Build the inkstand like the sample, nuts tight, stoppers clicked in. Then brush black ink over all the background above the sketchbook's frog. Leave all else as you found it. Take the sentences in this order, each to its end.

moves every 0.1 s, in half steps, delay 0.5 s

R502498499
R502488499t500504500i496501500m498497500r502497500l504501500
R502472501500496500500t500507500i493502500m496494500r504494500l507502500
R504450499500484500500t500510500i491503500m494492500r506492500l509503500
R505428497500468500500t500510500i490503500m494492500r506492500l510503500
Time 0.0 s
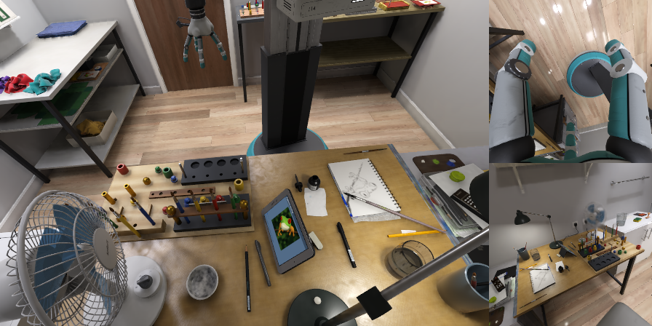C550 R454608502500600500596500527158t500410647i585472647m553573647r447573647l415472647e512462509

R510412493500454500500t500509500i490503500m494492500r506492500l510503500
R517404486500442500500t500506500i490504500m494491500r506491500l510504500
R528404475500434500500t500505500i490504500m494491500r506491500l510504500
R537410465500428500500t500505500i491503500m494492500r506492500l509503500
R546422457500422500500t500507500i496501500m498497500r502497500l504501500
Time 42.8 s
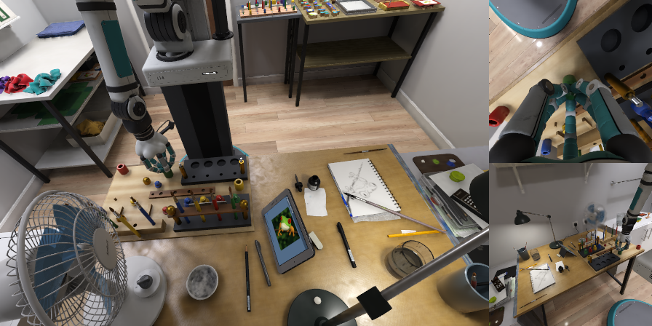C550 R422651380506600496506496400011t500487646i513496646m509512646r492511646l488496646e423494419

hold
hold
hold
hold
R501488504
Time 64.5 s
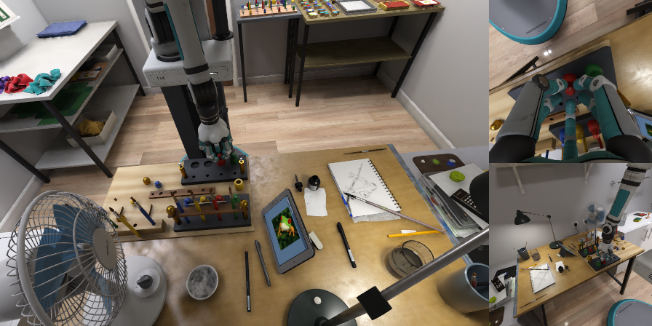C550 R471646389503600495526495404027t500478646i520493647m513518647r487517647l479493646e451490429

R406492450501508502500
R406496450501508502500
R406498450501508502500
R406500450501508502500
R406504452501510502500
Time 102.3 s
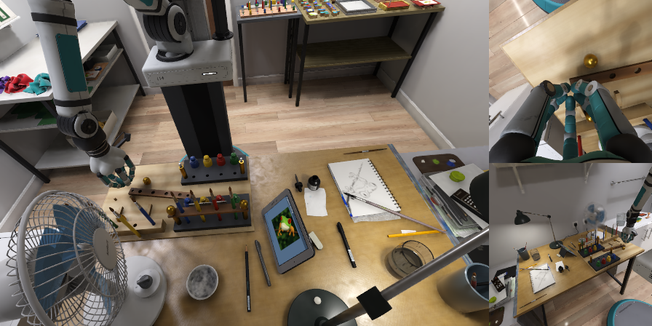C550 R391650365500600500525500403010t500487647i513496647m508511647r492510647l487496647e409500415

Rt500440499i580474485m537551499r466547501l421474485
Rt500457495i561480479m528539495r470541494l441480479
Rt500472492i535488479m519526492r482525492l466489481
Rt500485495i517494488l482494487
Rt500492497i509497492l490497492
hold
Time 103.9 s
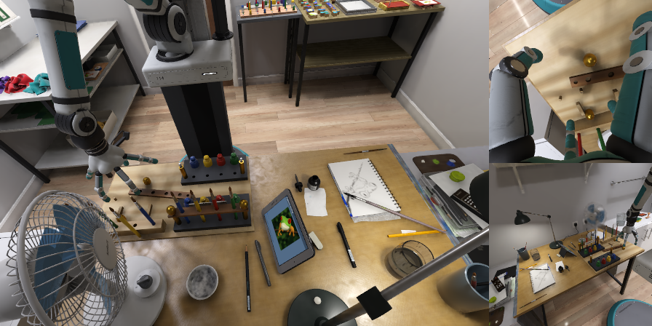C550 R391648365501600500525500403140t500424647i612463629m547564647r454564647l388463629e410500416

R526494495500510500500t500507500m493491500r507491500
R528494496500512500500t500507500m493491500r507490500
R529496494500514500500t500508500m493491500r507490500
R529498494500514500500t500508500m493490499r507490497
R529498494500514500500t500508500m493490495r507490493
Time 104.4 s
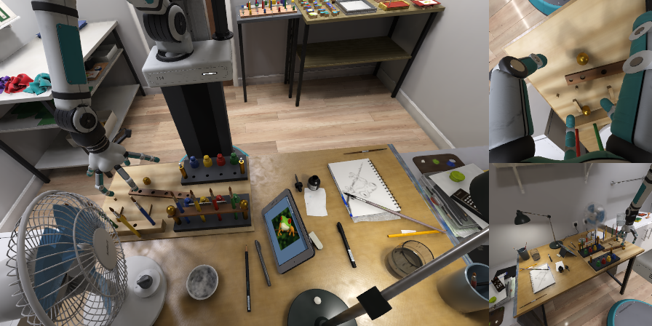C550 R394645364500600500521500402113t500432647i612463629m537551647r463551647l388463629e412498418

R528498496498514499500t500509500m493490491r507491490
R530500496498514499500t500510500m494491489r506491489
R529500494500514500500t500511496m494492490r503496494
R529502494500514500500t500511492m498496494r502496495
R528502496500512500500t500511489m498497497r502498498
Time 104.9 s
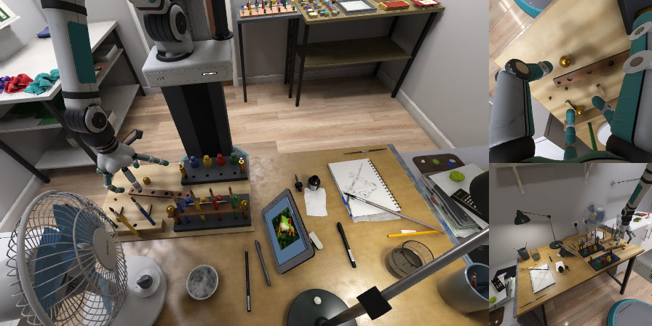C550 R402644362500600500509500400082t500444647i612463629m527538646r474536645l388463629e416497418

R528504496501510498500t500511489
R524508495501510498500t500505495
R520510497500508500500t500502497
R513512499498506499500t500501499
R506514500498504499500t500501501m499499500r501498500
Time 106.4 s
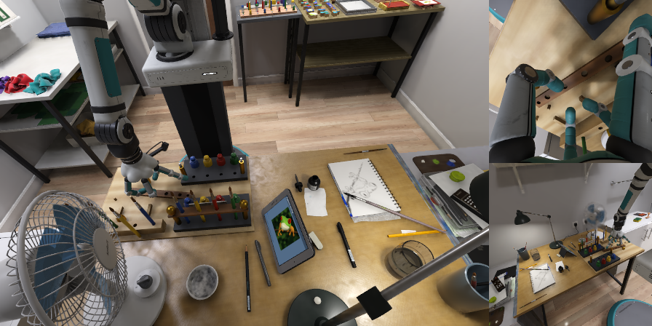C550 R416652359500600500487500401042t500470632i610464632m517523632r483523632l388464630e423502411

hold
R499498502
R499500502
R499510502
R499522502
R500528500
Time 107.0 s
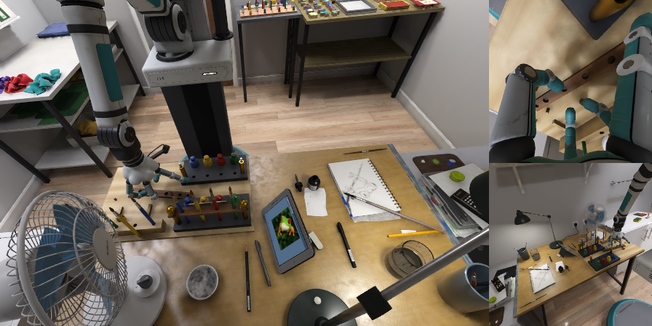C550 R416655359500600500487500401044t500470632i611464631m517524633r482524633l387464629e422504409

R499528502
R499524502
R499518502
R499514502
R498512501
hold
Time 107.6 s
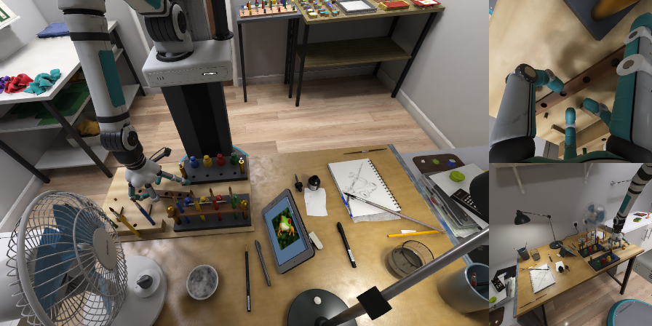C550 R416659359500600500487500401044t500470632i611464630m517524633r482524633l387464629e422506406

R499502502
Ri501500499m499499500r501499500l501500501
Rt500502499i499500501m498497499r502497499l503501503
Rt500504498i495501504m497496498r503496498l506502505
Ri493502506l506502505
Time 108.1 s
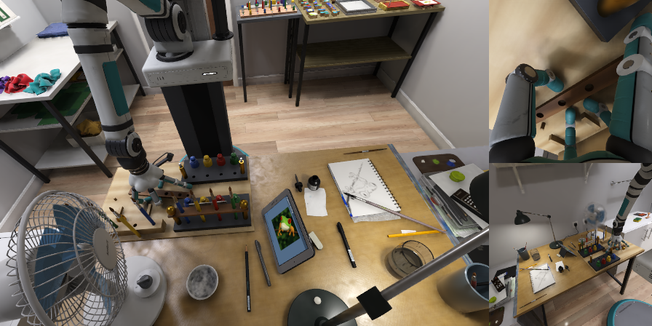C550 R416665359500600500487500401043t500470632i611464630m517524632r482524632l387464629e422510403

Rt500505498i493502506m496495498r504495498l506502505
Rt500508496i494502505m495493496r505493496l506502505
Rt500510495i492503506m494492495r506492495
Rt500509496m495493496r505493496l506502505
Ri492502506m496493497r504493497
Rt500509496m496492497l506501505
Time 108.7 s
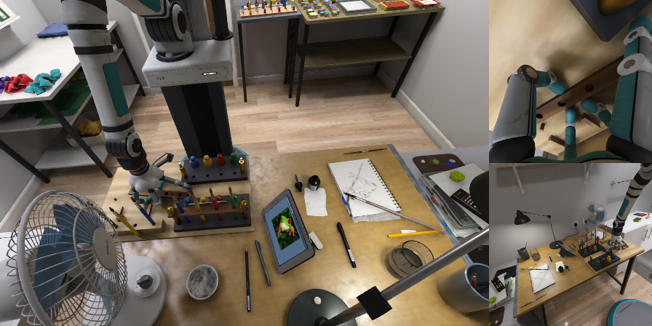C550 R416665359500600500487500401035t500474630i609464632m515520630r485520630l391465632e422510403

R499500502500500500500t500510494i494502505r504492496
Rt500511494m496491496r504491496l506501505
R498502501t500512493m496490494r504491495
Rr504490495l507502505
hold
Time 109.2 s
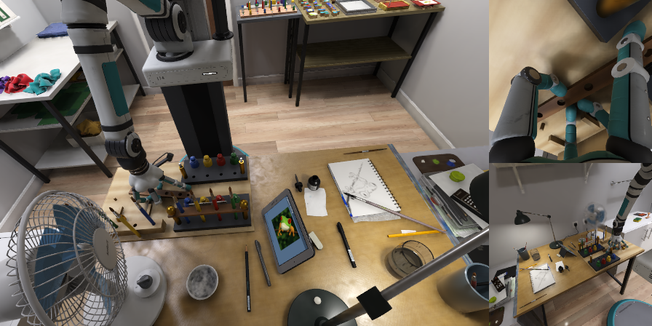C550 R416664359501600500487500401025t500478630i606466635m511517630r489517629l392466634e422510403

hold
hold
R499506502498500501500
R498508501
R497510503t500512491m497490493r502490493l504502503
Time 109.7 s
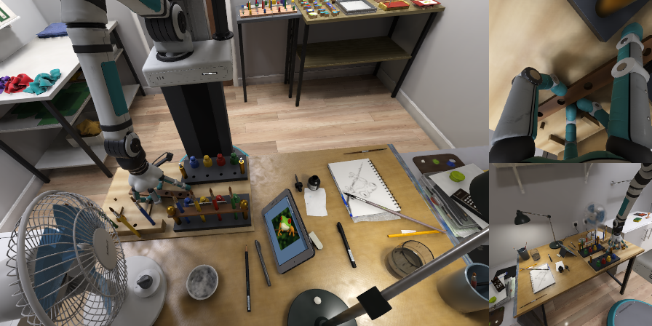C550 R416664359501600501487501401024t500478631i604466637m510516631r490516631l395466636e422510403

hold
hold
R499492502m498489494r502490494
R501470502
R505440504498498499500
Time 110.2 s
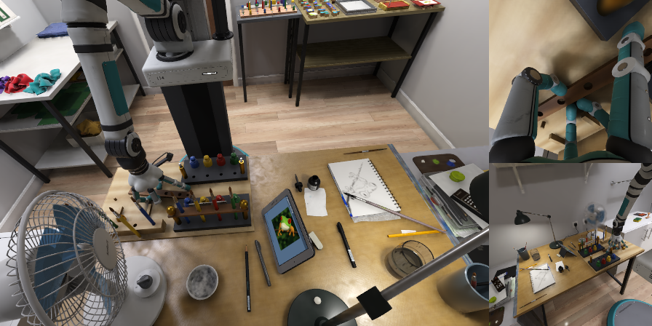C550 R416664359500600500487500401024t500478631i605466636m510516631r490516631l397466637e422510403

R510414507498494499500
R526404512500492500500
R543408517500492500500m499489493r501489493
R565424521500490500500
R582444526500488500500
R593468531500488500500
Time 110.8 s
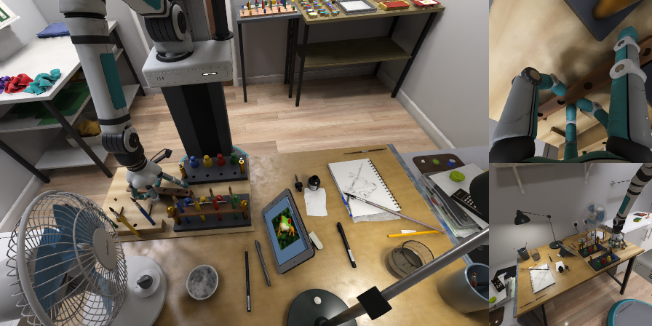C550 R416657359500600500487500401024t500478631i601468640m510516631r490516631l403469642e423505407

R598486535501490498500
R601498533501490498500m500489494r500489494
R597504532501490498500
R585508529501494498500
R566510523501496498500
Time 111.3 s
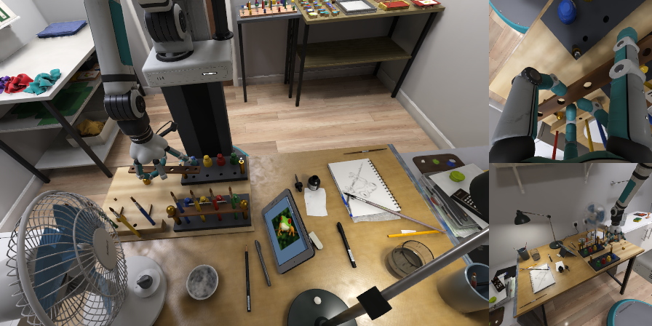C550 R431635363499600499497499400024t500478631i600468640m510516631r490516631l404469643e431491424

R537516515
R514520508
R503512503
Rt500513490m501488494r499489494
hold
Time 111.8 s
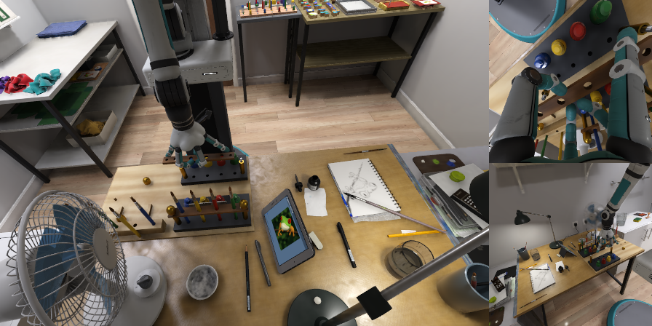C550 R458635372499600499505499400024t500478631i600468640m510516631r490516631l404469643e443489429

hold
R498500501
R498504499502502501500t500513491m502488494r498489495
R498508499502504501500
R498508499
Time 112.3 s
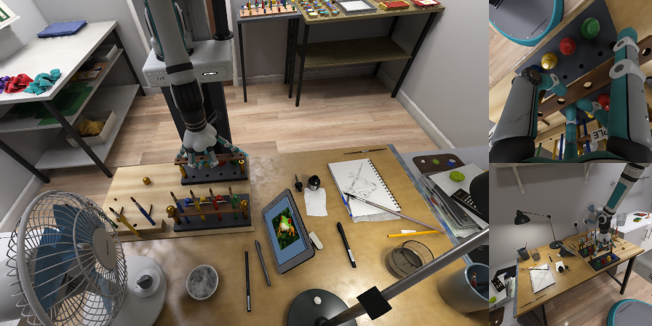C550 R464638374500600500506500400024t500478631i600468640m510516631r490516631l404469643e446490427

R500508500
R499508502
R498508501
R498508501t500513490m503488494r497489495
R498508501
R498508501
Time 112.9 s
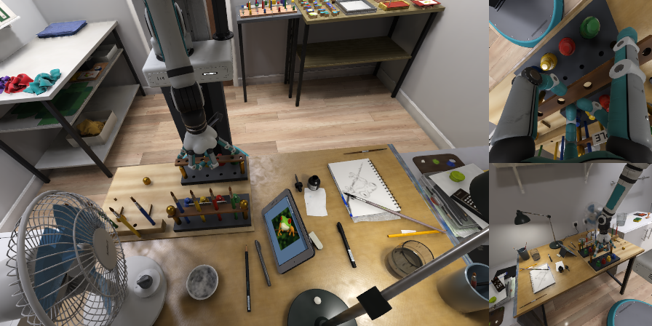C550 R464640374499600501505501400024t500478631i600468640m510516631r490516631l404469643e446492425

R498508501
R498498501
hold
hold
R499498504
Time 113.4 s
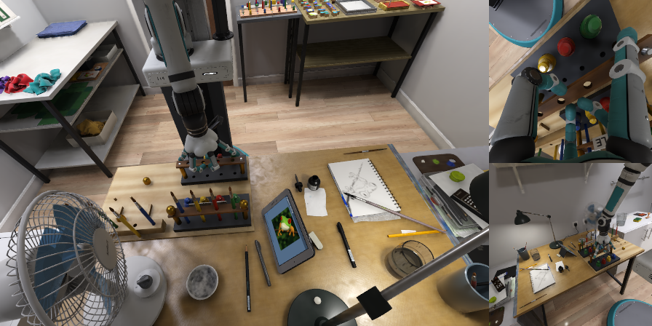C550 R464643374499600501505501400025t500477632i600468640m512516632r488516632l404469643e447493423

hold
hold
R498492501
R498484501
R499482502m501489495r498489495
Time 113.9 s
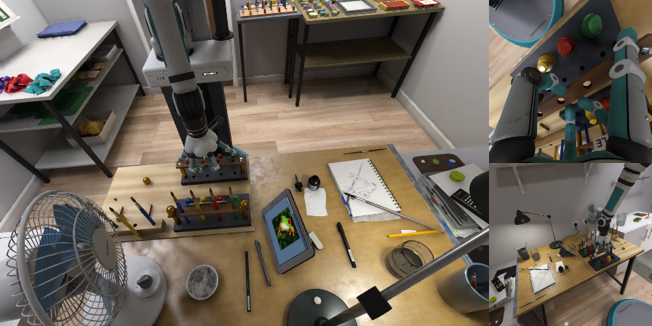C550 R464643373499600501505501400025t500477632i600468640m512515631r488515631l404469643e447493423

R499482502
R498484501
R498486501
R498490501
hold
hold
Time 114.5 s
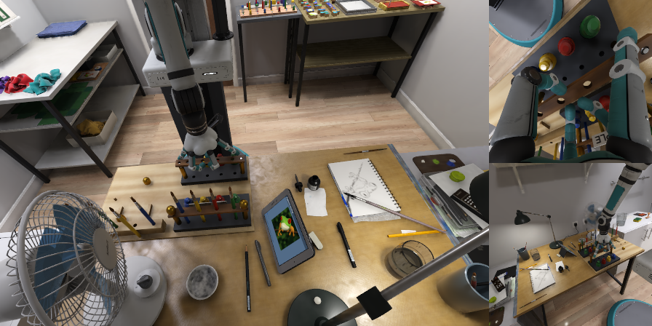C550 R464641373500600500505500400025t500477632i600468640m512515631r488515631l404469643e447492425

hold
R499498502501500498500
R499500502504500495500
R499504502504500495500
R499506502503498497500
R499506502
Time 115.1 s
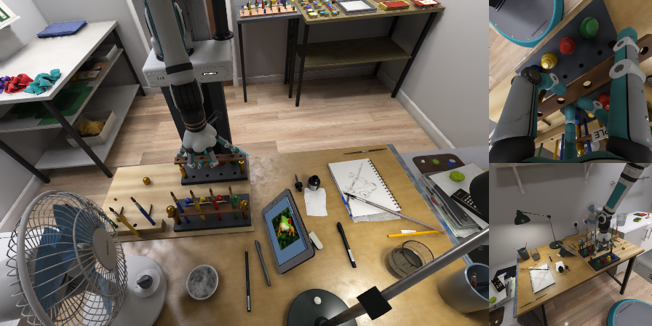C550 R464638374500600501505501400025t500477632i600468640m512515632r488515632l404469643e446491427

R498508501501500498500
R498508501
R499498502500500500500
hold
hold
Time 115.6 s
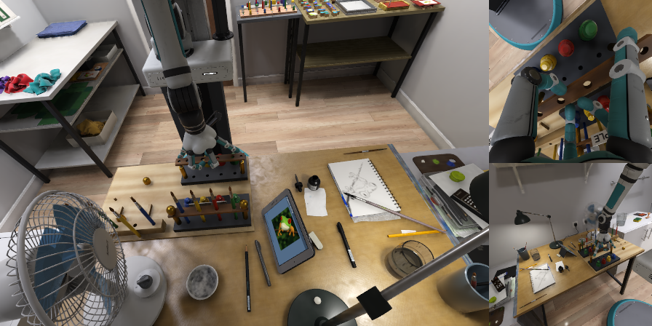C550 R464639374503600503506503400025t500477632i600468640m512515632r488515632l404469643e446491425

Rt500515489m502490495
hold
hold
R499492504
R497488503
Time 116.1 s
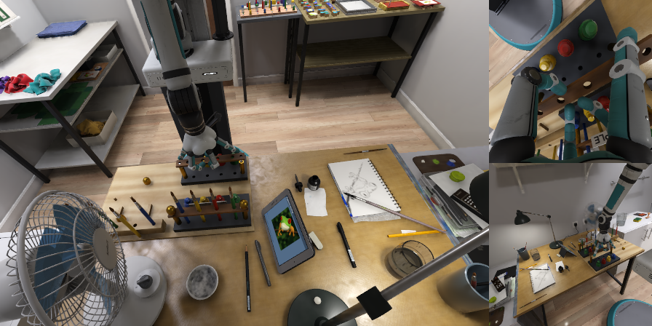C550 R464640374503600503506503400025t500477632i600468640m512515632r487515632l404469643e446492425

R499486502
R499488502
hold
R500494500
hold
R499496502t500514489m500489494r500488492
hold
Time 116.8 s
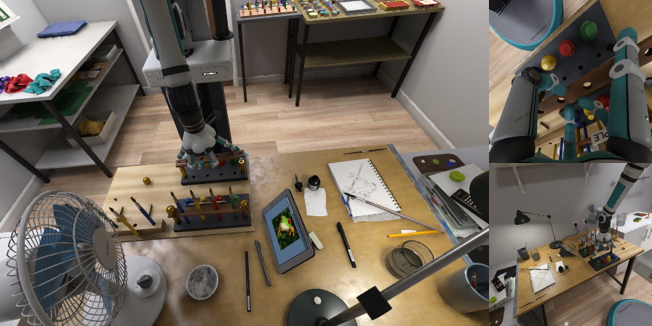C550 R464638374503600503506503400026t500478632i600468640m513516632r487516633l404469643e445491426

R499498502496500505500
R501498502495500511500
R501498502495500511500t500513490m499489494r501489492
R500498500495500509500
R498498501496500505500
hold
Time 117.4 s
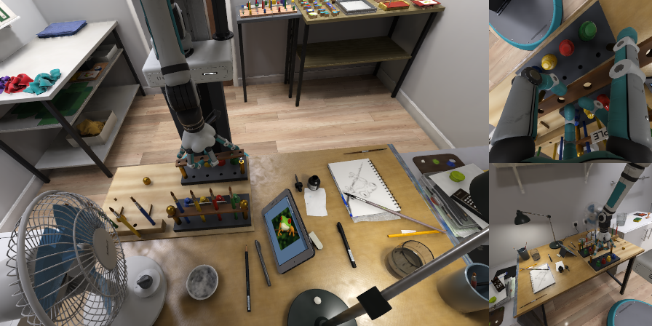C550 R464638374503600503506503400026t500478632i600468640m513516632r487516633l404469643e445491426

hold
hold
hold
hold
R498502501499500498500
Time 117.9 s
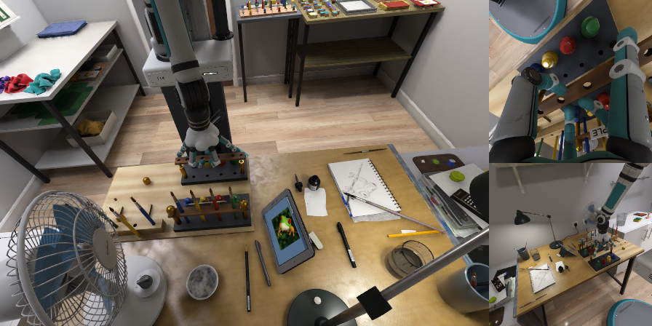C550 R464638374495600499506499400026t500477632i600468640m513516632r487516632l404469643e447490428

R496506501499500496500
R496508501m498490494r502489493
R498508501501500498500
R499508502
R499508502
R498508501
R498508501
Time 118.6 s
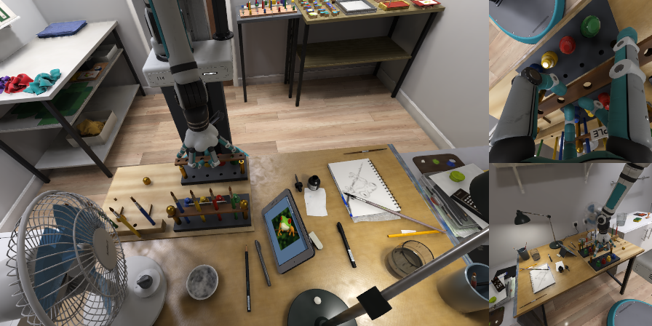C550 R464639374496600499506499400026t500477632i600468640m513516632r487516632l404469643e447491427

R498508501r503489492
R499508502
R499508502
R498508501
R498498501
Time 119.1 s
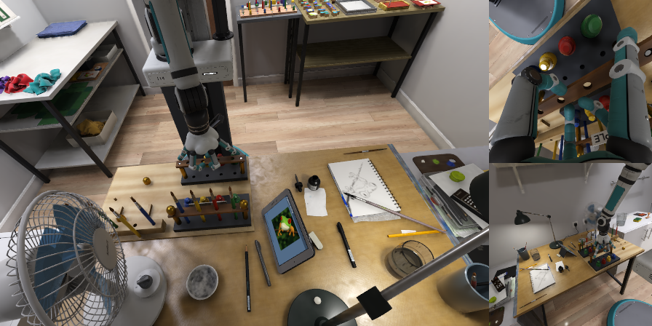C550 R464642374497600499506499400026t500478632i600468640m513516632r487516632l404469643e448492425

hold
Rm497490494
hold
hold
hold
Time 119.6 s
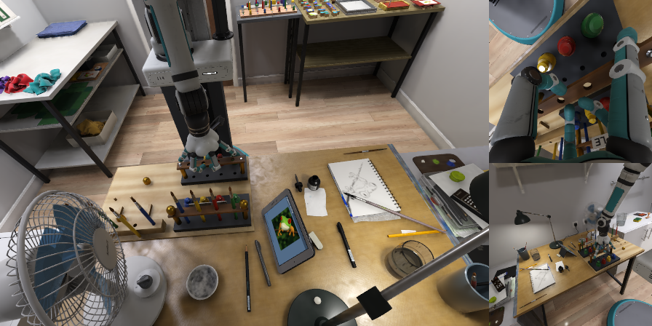C550 R464643374497600499506499400026t500477631i600468640m513515632r487516632l404469643e448493423

R499490502
R499484502
R498480501
R498480501m496490493r504489493
R498482501
R498484501
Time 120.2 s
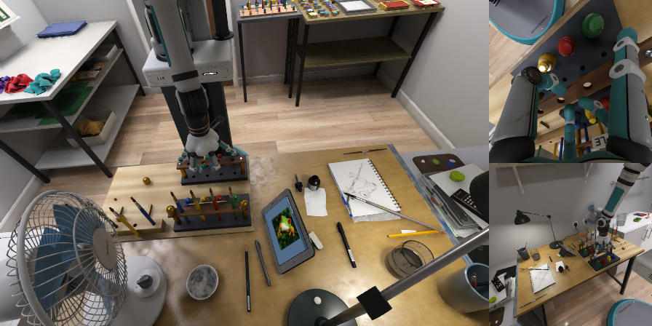C550 R464643374497600499506499400026t500477631i600468640m513515632r487516632l404469643e448493424

R498490501
hold
hold
hold
R499502502498498501500
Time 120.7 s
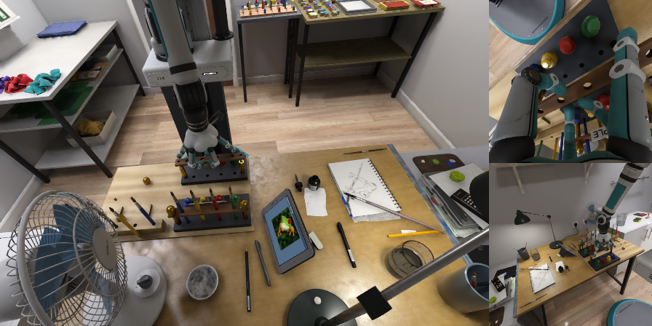C550 R464638373497600499506499400026t500477631i600468640m513516632r487516632l404469643e447491427

R499506502495498503500
R499508502497500503500r505490492
R498510501
R498510501
R498508501
R498508501
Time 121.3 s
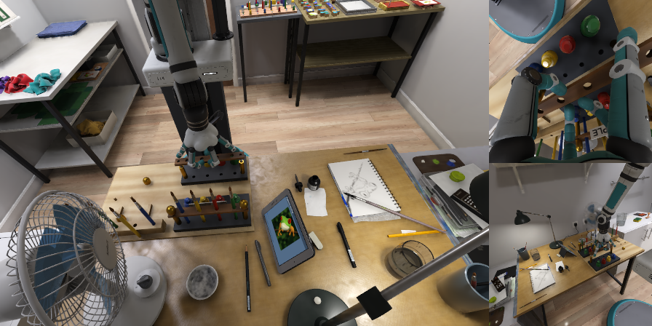C550 R464638373496600498507498400026t500477631i600468640m513516632r487516632l404469642e447490428

R498508501
R498508501
R499508502m497490493r502490494
R499508502
R498508501
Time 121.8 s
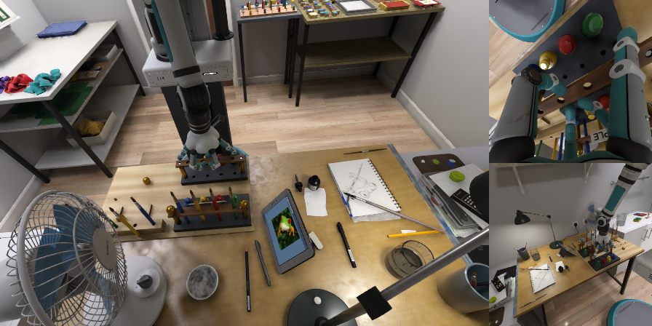C550 R464641373495600497506497400025t500477631i600468640m512516632r489516631l404469642e448492426

R498504501
hold
hold
R498498501
hold
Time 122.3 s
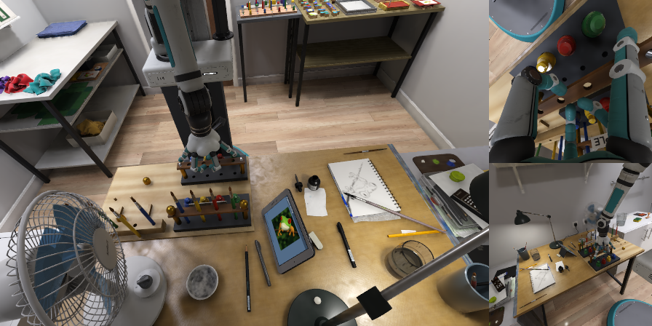C550 R464644373495600497506497400025t500478631i600468640m512516632r489516631l404469642e449493424

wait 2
Rt500508495m498493496r501494497l498499499
Rt500501499m500499499r500499499l499500500
Rt500499500m500501500r500501500
Rm501501500r499501500
Rt500498500m501501500r499501500
Rt500498500m501501500r499501500
Rt500495500i504499497m504505500r496505500l494498496
Rt500494501i506498496m505507500r495507501l491496493
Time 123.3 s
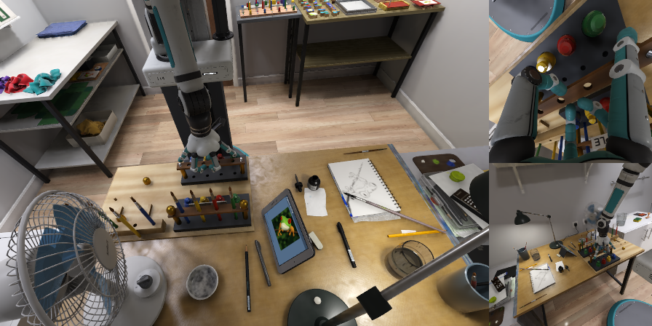C550 R464644373495600497506497400025t500477631i600468640m511516632r489516631l403469642e449493423

Ri505498496r495506501l487495490
Rt500498501i508497493l491497493
hold
Ri507498494l496499496
Rl495498495
Ri503499497l495498495
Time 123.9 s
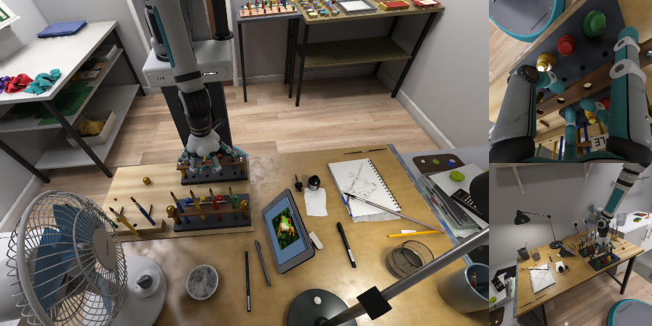C550 R464644373495600497506497400036t500472631i602467638m515520632r486520631l401468641e449493423

hold
R499496502
R499490502i503499497
R498482501i502499497
R498474501502500494500i504499496
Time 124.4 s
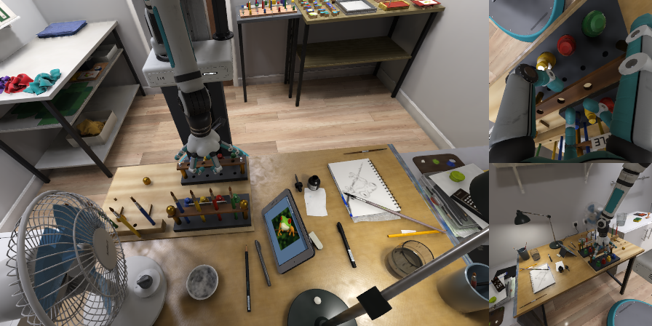C550 R464644373495600497506497400043t500470632i612464630m517524632r483524632l392465633e449493423

R498470501505500491500i503499497
R498476501504500493500i502499498
R498484501502500494500i502499498
R498492501i503499497
Ri503499497
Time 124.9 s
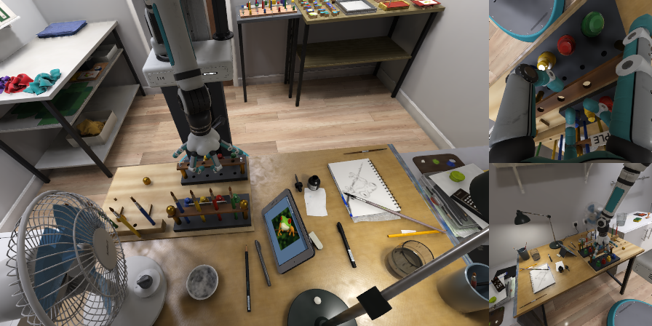C550 R464642373495600497506497400043t500470632i611464631m517524632r483524632l388463629e449492425

hold
hold
hold
hold
hold
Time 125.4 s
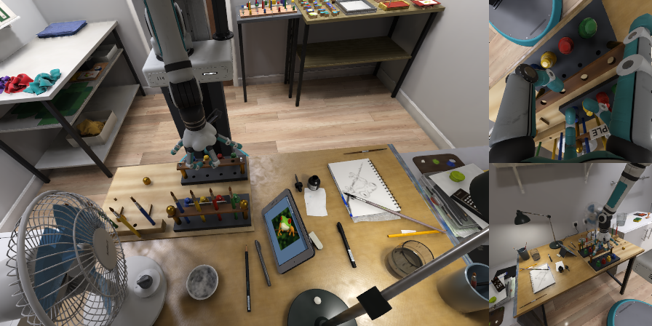C550 R464637373501600499506499400043t500470632i611464631m517524632r483524632l388463629e445490428

R495498503
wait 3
Rt500499502i501500499m501502502r499501502
Rt500489509i496501503m507510509r493510509l505502505
Rt500471515i486504510m519527516r481527516l515505511
Rt500452513i479507513m527536513r473537513l523507515
Rt500457506i481506510m529539505r472539505l522507513
Rt500470500r481526499
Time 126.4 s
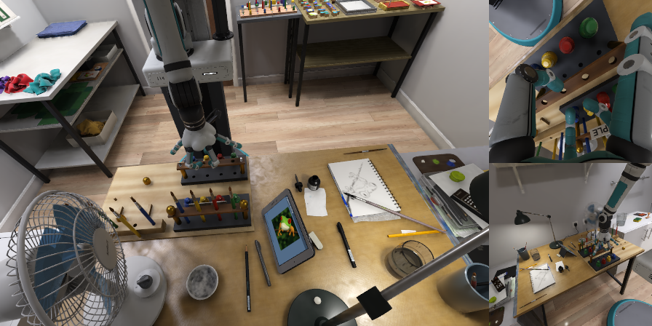C550 R464637373501600499506499400043t500470632i612464630m517524632r483524632l388463629e445490428

Rt500485498i495502502
hold
Rt500497499
R498494501t500505499i497501500m498498500r501498500l503501500
R498482501500498500500t500509500i494502500m496495500r503495500l507502500
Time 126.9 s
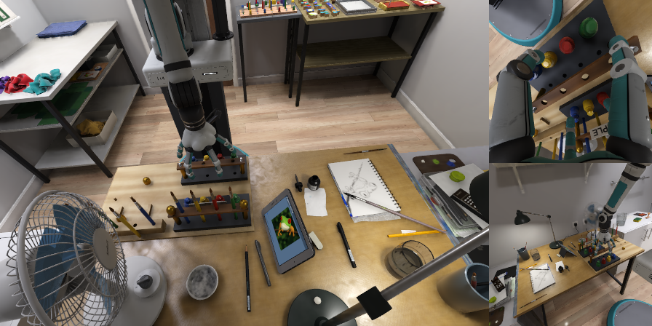C550 R464637373501600499506499400144t500421649i588471646m547565649r453565649l410471644e445490428

R493474502500494500500t500511500i491503500m495493500r505493500l509503500
R479478502500486500500t500509500i490503500m494492500r506492500l510503500
R466486501500478500500t500507500i490503500m494492500r506492500l510503500
R459490499500472500500t500505499i490503499m494492499r506492499l510503499
R456492500500466500500t500504499i490503499m494492499r506492499l510504499
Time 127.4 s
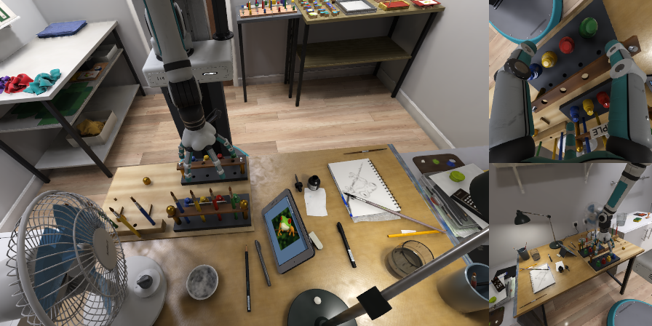C550 R464636373501600499506499400158t500414647i584473647m552571647r448571647l416472647e445490428

R458494500500464500500t500505500i490503500m494492500r506492500l511504500
R460496501499466502500t500506500i490503500m494492500r506492500l511504500
R462496502499466502500t500507500i489504500m493491500r507491500l511503500
R464496502500464500500t500508500i489504500m493491500r507491500l511503500
R466498503500464500500t500509500i489504500m493490500r507491500l511504500
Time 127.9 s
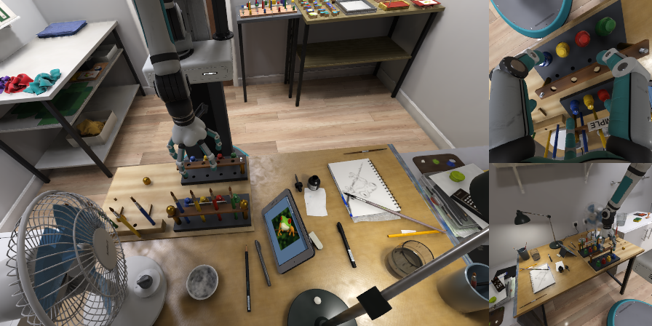C550 R456632373501600500526499403129t500427647i568478647m542558647r457559647l432477646e441487432

R466498501500466500500t500509500i489504500m493490500r507491500l511504500
R469498499500466500500t500508500i489504500m493490500r507490500l511504500
R468498501499464502500t500508500i489503500m493490500r507490500l511503500
R468498501499464502500t500509500i489503500m493490500r507490500l511503500
R470498502500464500500t500511500i489503500m493490500r507490500l511503500
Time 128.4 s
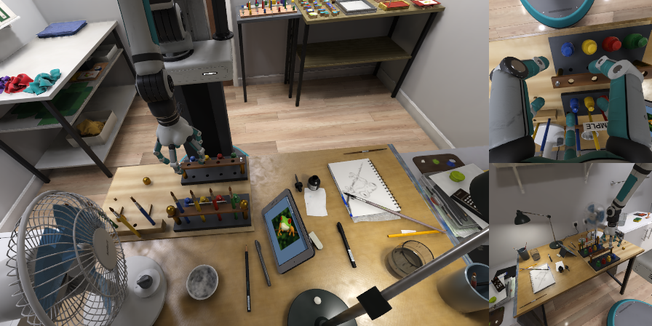C550 R446631373501600500557499418102t500437647i553483646m533546647r467546647l447483646e437486432

R470498502500466500500t500511500i489504500m493490500r507490500l511504500
R470498502500466500500t500511500i488504500m493490500r507490500l511504500
R471498500500464500500t500511500i490503500m497495500r506491500l510503500
R471498500500464500500t500511500i495502500m497495500r503495500l504502500
R470500502500466500500t500512500i496501500m497497500r503497500l504501500
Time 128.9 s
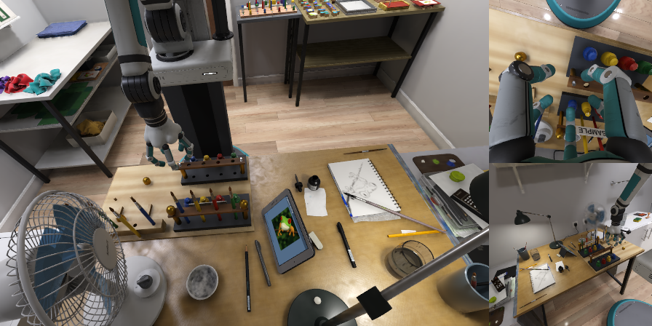C550 R438631373500600500582500442070t500450647i537488647m523532647r477532647l463488646e434486432

R470500502499466502500t500507500i498501499m498498499r502498499l502501500
R470500502499464502500t500506497i488504495m493490495r507490495l512504495
R471500500500464500500t500501500i499500500m499499500r500499500l501500500
R471502500500464500500t500502500m501501500r499500500l499500500
R470502502500464500500t500506498i494502497m496495497r504495497l506502497
